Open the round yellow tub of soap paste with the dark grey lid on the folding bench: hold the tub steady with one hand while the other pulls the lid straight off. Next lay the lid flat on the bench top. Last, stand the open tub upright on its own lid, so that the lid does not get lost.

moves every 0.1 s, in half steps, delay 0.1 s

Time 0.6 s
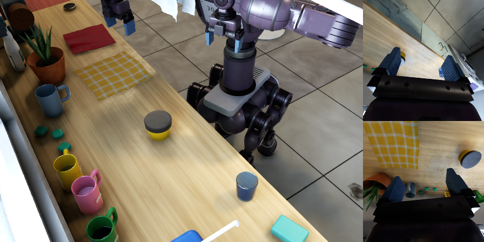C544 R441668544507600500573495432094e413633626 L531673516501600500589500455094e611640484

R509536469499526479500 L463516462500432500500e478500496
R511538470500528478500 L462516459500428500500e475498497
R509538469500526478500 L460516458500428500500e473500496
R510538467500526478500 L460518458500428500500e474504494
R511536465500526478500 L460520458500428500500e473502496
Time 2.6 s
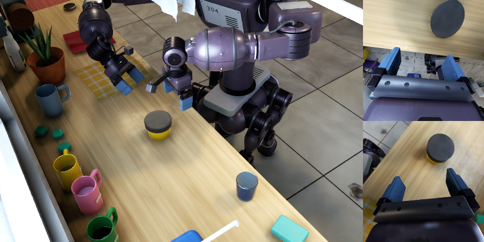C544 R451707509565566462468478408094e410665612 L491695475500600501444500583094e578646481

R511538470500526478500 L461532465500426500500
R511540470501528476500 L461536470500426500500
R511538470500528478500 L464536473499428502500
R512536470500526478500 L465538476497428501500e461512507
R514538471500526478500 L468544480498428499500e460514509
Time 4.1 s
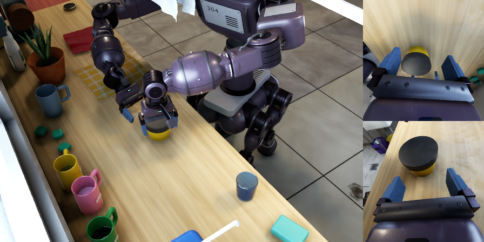C544 R457727494561541432425500434094e413688608 L475716465500600500405500470094e559656484

R509510495 L504498511
R517522488 L507498521
R528536480 L506508523
R533538474 L503522521
R537534469e523518462 L500530518
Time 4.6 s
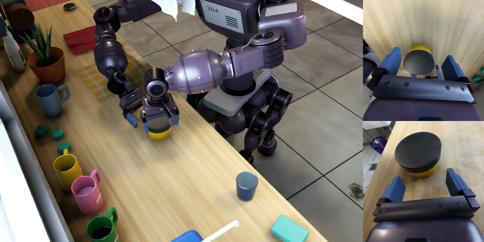C544 R461732491561541432425500434094e415691605 L476717469500600500405500470094e560655483

R534522468497500501500e523512462 L498532513
R528510471 L497532510
R520506477 L496532512
R519506480 L496526512
R514506485502500501492 L498522508501500498500
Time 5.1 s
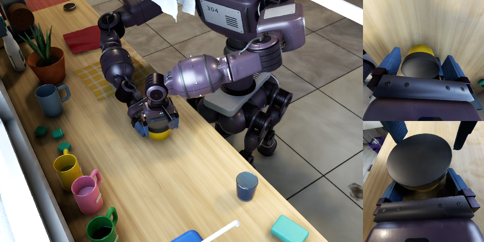C544 R468736485561540432425500433094e420694597 L475725473500600500405500470094e559659483

L497514505
L497508505
hold
R504506496498500499492
hold
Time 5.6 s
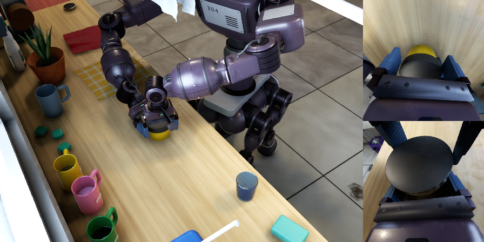C544 R469736484561541432425500433083e421693595 L475728474501600500405501470094e558660483

R504506497500502500492 L501498498500500500492
hold
R504506497500500500492
L498500499
hold
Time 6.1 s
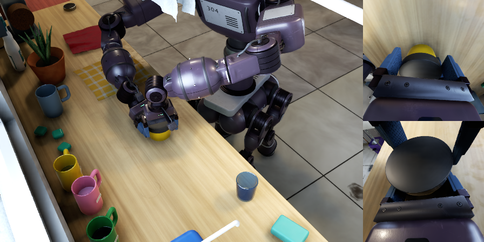C544 R470736483560541431425500434083e421693595 L475728474501600500405501470091e558660483

L498500499499500502492
hold
hold
R501510498 L498496499
R501514498 L498490499
R501520498 L498482499
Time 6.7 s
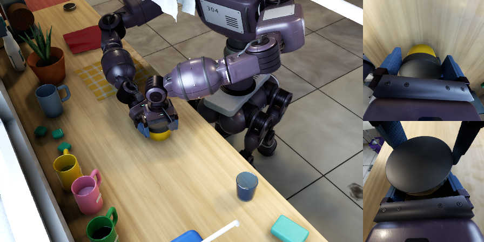C544 R470736483561540432425500433083e421694595 L475728474501600500405501469091e558660483

R501524498 L497476501
R503526499 L501482498
L499484497
L499480497
L499480497
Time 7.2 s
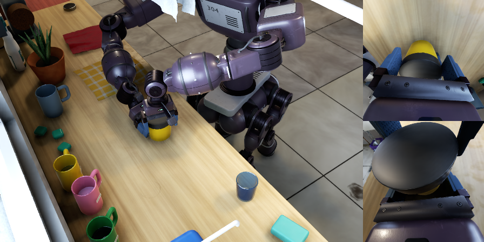C544 R470736483561539432426500433083e422695595 L475722475500600500405500470091e559658483

R503524499 L498480495
R503522499 L498482495
L499488497
R503520499
hold
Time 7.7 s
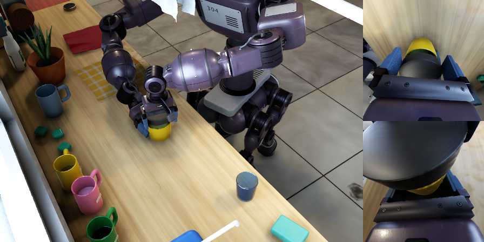C544 R470736483561539431426500433083e422695595 L475718474500600500405500470091e559656483

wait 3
L498500495
hold
hold
L499502497
hold
L500502496
R503514499 L510502485
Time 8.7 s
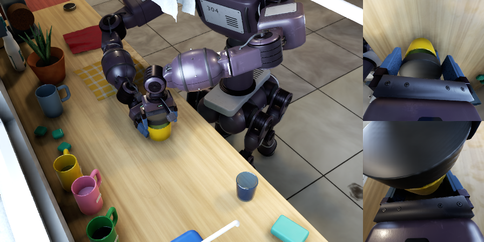C544 R470736483561540431425500433083e421695595 L475718474500600499405500470091e559656483

R503508499 L522502473
R503506499 L537502458
L549500446
L559502435
L563508431e546500489
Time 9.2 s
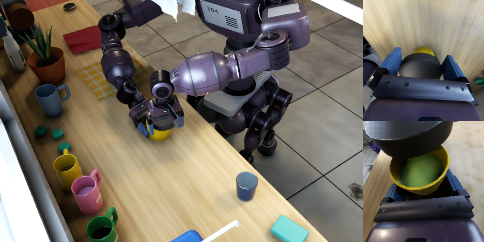C544 R470736483561540432426500433083e421694595 L482718466500600500405500470091e566656481

L557530434501500498500e536510491
R497506501 L545554449e524524492
L529574469e510536494
L511574487e499536497
L501564498
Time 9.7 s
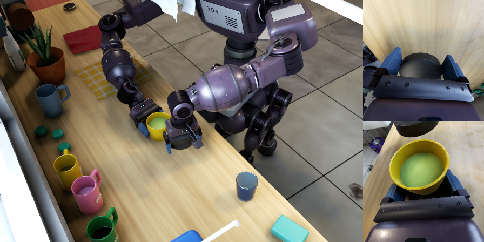C544 R470736483561540432425500433083e421694595 L495727452500600500405500470091e574660479

L498550499
L500538500
L500530500
L500520500
L498512499
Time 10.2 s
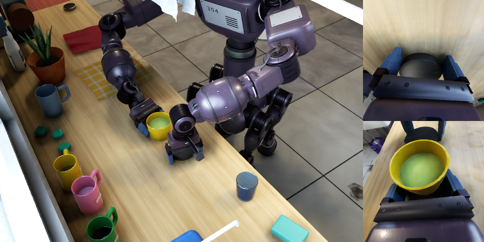C544 R470736483561540432425500433083e421694595 L495739451500600500405500470091e573666479

hold
L500504500
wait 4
L500504500
L500506500
hold
hold
L500500500
hold
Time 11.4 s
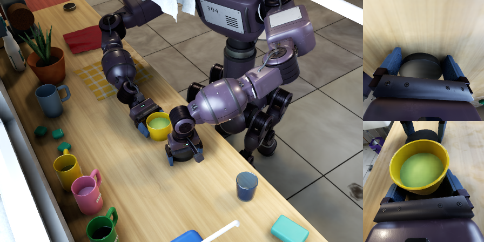C544 R470736483561540432425500433083e421694595 L495740452501600500405501470091e572667479

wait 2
L499502497500500500510
hold
L500500496
R497502501 L504496487
R497498501 L510488476
